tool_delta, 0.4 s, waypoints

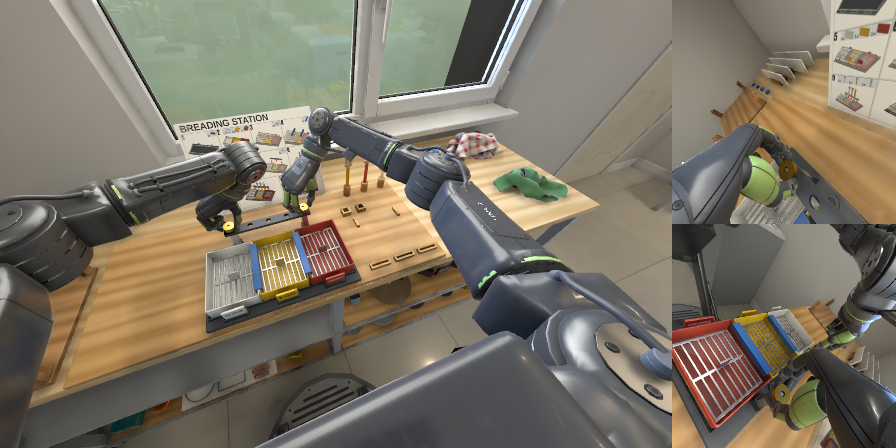R -91 441 454, -1 100 1, -72 0 -70, 22, tips 15 28 124, 24 63 126, 6 66 125, -10 41 65, -21 39 59. L -283 442 387, -1 100 -1, 100 1 1, 23, tips 15 -26 124, 24 -63 126, 6 -64 126, -10 -40 66, -21 -39 59. Base. Camera 1370, 0 75 66, 100 0 0

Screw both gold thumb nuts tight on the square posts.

R500501501500500548484t501511497i499495498m500494498r500500496l501501495 L500499500500500548484t501487497i499504499m500506498r500500494l501499495 B500500500
